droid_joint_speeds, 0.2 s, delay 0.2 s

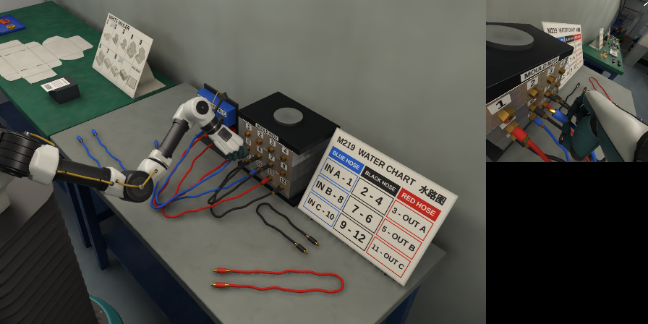R joints 37 38 77 -7 -102 92, 486 -617 1022, 28 -10 -95, -31 -95 0, 0, tips 18 36 106, 19 55 107, 6 45 62, -10 43 56, -22 42 51. Torso joints 363. Base. Camera -670 -1051 2010, 73 26 -64, 34 -94 1

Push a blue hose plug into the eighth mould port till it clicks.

[-0.57, 0.46, -0.06, 0.43, 0.57, 0.70, 1.00, 0.000, 0.000, 0.000, 0.000, 0.000, 0.000, 0.000, 0.000, 0.000, 0.000, 0.000, 0.000, 0.000, 0.000, 0.000, 0.000, 0.000, 0.000, 0.00]
